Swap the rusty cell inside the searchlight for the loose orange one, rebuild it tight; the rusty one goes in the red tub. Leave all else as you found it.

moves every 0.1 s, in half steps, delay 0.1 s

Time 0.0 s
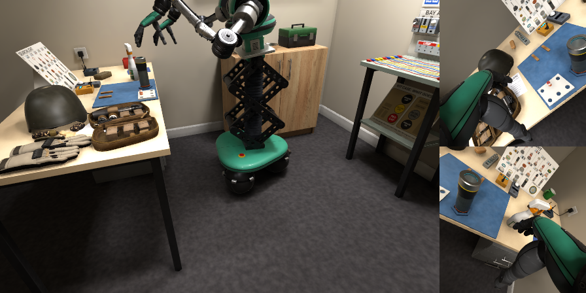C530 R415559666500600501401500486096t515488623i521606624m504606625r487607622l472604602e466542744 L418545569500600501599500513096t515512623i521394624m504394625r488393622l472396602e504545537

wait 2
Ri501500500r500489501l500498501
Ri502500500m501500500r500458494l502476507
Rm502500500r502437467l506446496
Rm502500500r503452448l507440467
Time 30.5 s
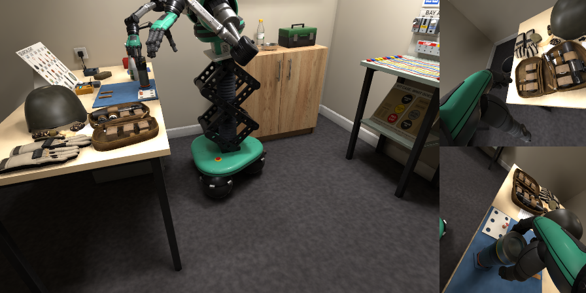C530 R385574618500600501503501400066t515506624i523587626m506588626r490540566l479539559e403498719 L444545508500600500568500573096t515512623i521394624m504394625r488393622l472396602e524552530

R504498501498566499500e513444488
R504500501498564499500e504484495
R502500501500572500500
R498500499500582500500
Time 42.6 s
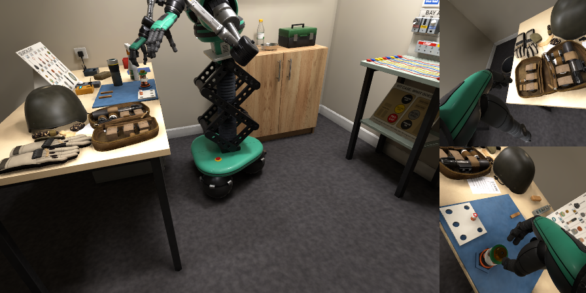C530 R386580618500600500428500431032t515523625i523571626m507570625r490540566l479539559e403493712 L443545507500600500569500573096t515512623i521394624m504394625r488393622l472396602e524552530

R500514500
hold
hold
hold
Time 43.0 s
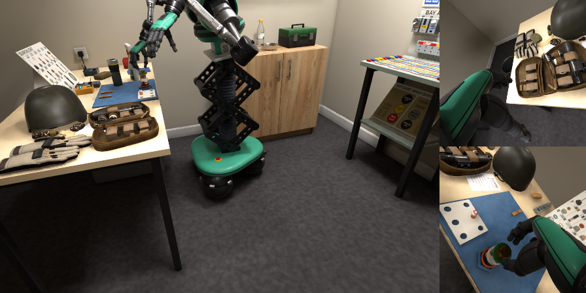C530 R386581618500600500428500431032t515523625i523571626m507570625r490540566l479539559e402493711 L444545507500600500568500573096t515512623i521394624m504394625r488393622l472396602e524552530

R502518501
R503532503
R503532503
R500518500
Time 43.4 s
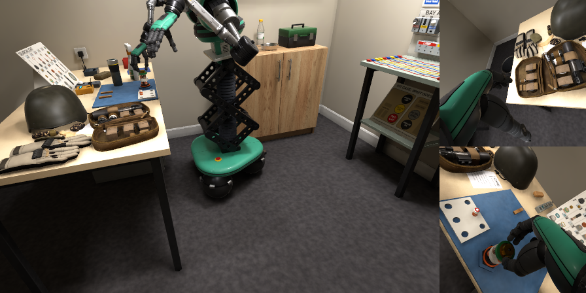C530 R386586618500600500428500431032t515523625i523571626m507570625r490540566l479539559e401496711 L443545507500600500568500573096t515512623i521394624m504394625r488393622l472396602e524552530

R500508500
hold
hold
R504498501
R506494502m500501502
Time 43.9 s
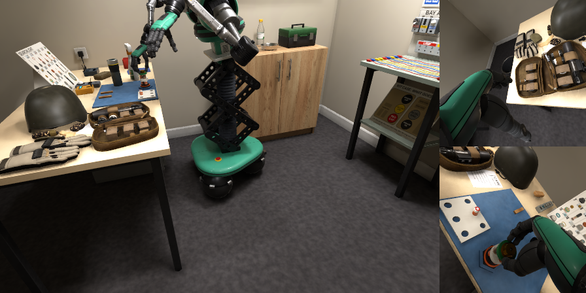C530 R386586618499600500428499431032t515523625i523571626m507570624r490540566l479539559e401497711 L444545507500600500568500573096t515512623i521394624m504394625r488393622l472396602e524552530

R504494501
hold
Rm500500499
hold
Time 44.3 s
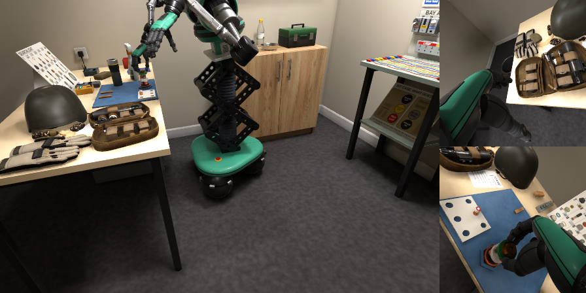C530 R387586618500600500428500431032t515523625i523571626m507571626r490540566l479539559e401496711 L443545507500600500568500573096t515512623i521394624m504394625r488393622l472396602e524552530

R500500500t500506500i500493500m500494500
Rm500495500
Rt500505500i500493500m500494500
Rt500505500i500498500m500499500
Rt500502500
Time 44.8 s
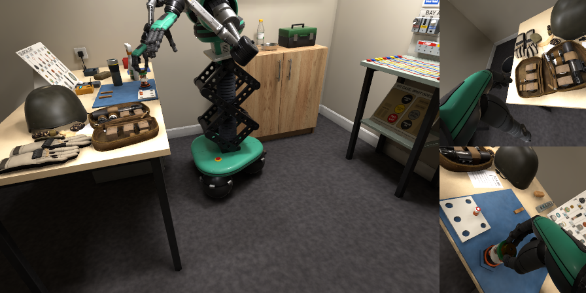C530 R386586618500600500428500431021t515528625i524564626m507566626r490540566l479539559e401497711 L443545507500600500568500573096t515512623i521394624m504394625r488393622l472396602e524552530

Rt500509498i499493498m499494498r500500499l500500499
Rt501518494i498487496m499489496r500500497l500500498
Rt503526490i498484494m499485494l501500497
Rt503525490m500487494r500500497
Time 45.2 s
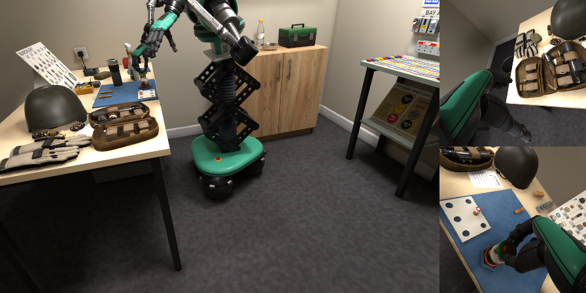C530 R387586618500600500428500431017t515531624i523563626m506564626r490540564l479539558e401497711 L443545507500600500568500573096t515512623i521394624m504394625r488393622l472396602e524552530

Rt503526490i498484495m500485494r500500497l501501497
hold
Ri497485495m499486494r500500497l500500498
R502498501500498500500l500500498
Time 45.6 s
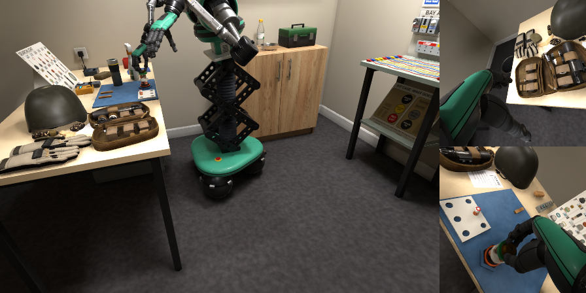C530 R386586618500600500428500431016t515531624i525561626m506564625r490540561l479540555e401497711 L443545507500600500568500573096t515512623i521394624m504394625r488393622l472396602e524552530

Rt502519493i498489496m500490496r500501497l500500498
Rt502518494l500501498
R500500500r500501498
Rt502519494r500501498l500501499
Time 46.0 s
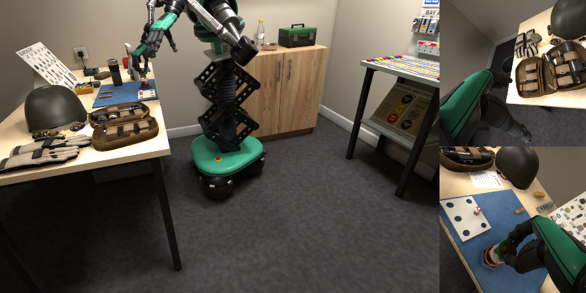C530 R387586618500600500428500430017t515530624i525561626m507564625r490541558l479540552e401497711 L443545507500600500568500573096t515512623i521394624m504394625r488393622l472396602e524552530

R501500498500496500500
R502498501500478500500
R500498503500456500500r499502499l500501499
R500500503500442500500e504498522
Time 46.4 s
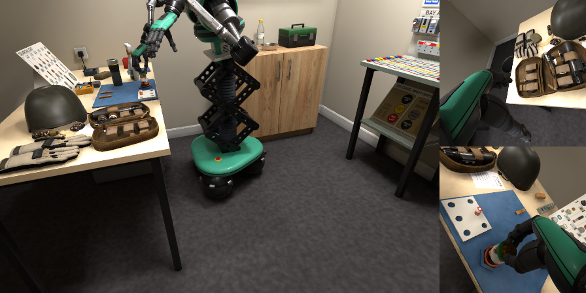C530 R387586618500600500435500424017t516530624i525561626m507563625r490542556l478541551e402495713 L443545507500600500569500573096t515512623i521394624m504394625r488393622l472396602e524552530

R500500503500442500500t500521493i497489496e503506521
R500498503498462499500t500524492i497488496m499490496
Rt500521493i497489496m499491496
Rt499519493
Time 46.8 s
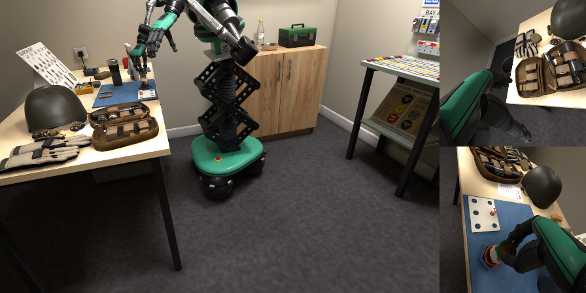C530 R387586619501600500463500407016t517531624i524562626m506563625r490543556l478542550e403496715 L443545507500600500568500573096t515512623i521394624m504394625r488393622l472396602e524552530

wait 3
R500498500
hold
hold
R502498501502480501500t498518494i499489497m501492497
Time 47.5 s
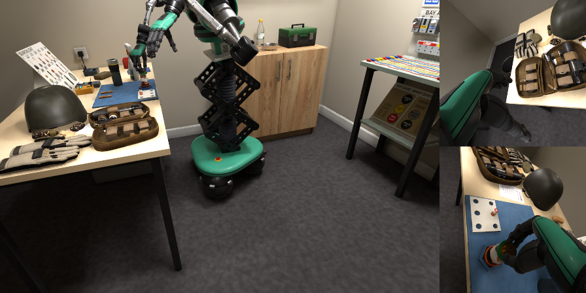C530 R387586619501600500463500407017t517530624i523562626m505563625r490543555l478542550e403496715 L443545507500600500568500573096t515512623i521394624m504394625r488393622l472396602e524552530

R499498502502460501500i499490497m501493497e499506504
R497496500499448502500e496548526
R499498502497440500500t499519493i498489496m500491496e492596536
R498498506500432500500t499518495m500491497
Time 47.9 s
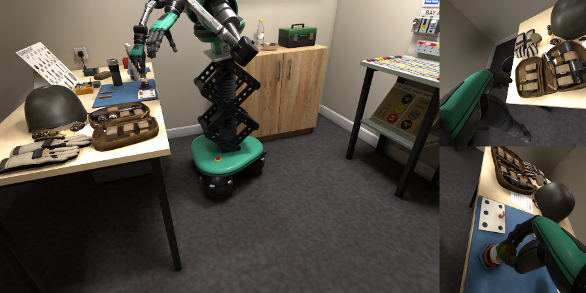C530 R386586619500600500494500400017t515531624i524562626m507564625r490543556l478542550e402504719 L443545507500600500568500573096t515512623i521394624m504394625r488393622l472396602e524552530

R498498506500426500500t499515495i498491497m500492497
R497498503500420500500t500518495i498490497m499491497
R497498500499414502500t501520493m499490496
R497498500499408502500t501522492i498488496m499489496
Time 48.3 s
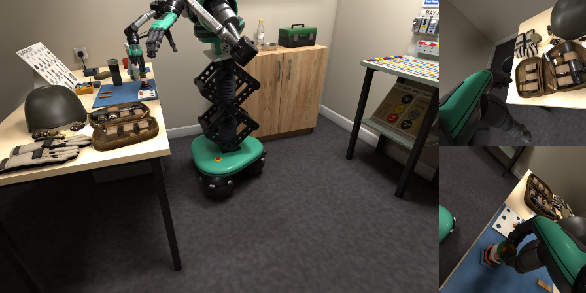C530 R386586619500600500547500412017t515530624i524561626m506564625r490543556l478542550e400517715 L443545507500600500568500573096t515512623i521394624m504394625r488393622l472396602e524552530

R497500500500402503500e485522417
R498500499502398501500
R497498497502394501500t502521493i497488496
R497500497502392501500e500502385
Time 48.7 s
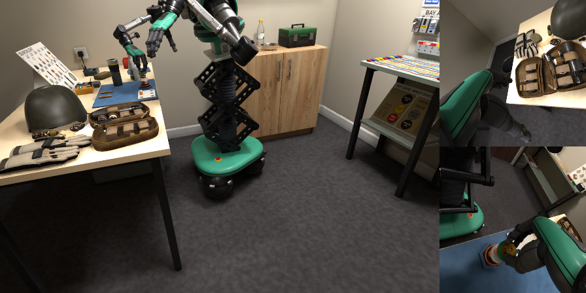C530 R385586619501600499592499462016t515531624i524561626m506564626r490543556l478542550e398522698 L443545507500600500568500573096t515512623i521394624m504394625r488393622l472396602e524552530

R497500497502390504500e507486386
R497498497502390504500
R497500497502390504500e518484407
R497500497502390504500t501520493i498488496m500490496
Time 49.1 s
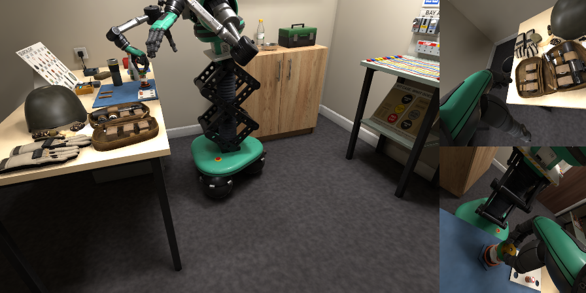C530 R385586618501600498593499536017t516531624i524561626m506563626r490543556l478542550e400520677 L443545507500600500568500573096t515512623i521394624m504394625r488393622l472396602e524552530

R496498499502416504500t500510497i499494498m500495498
R497498500503456503500t500499500i500501500m500501500
R497498500502486504500
R499500502502496504500t500499500i500501500m500501500
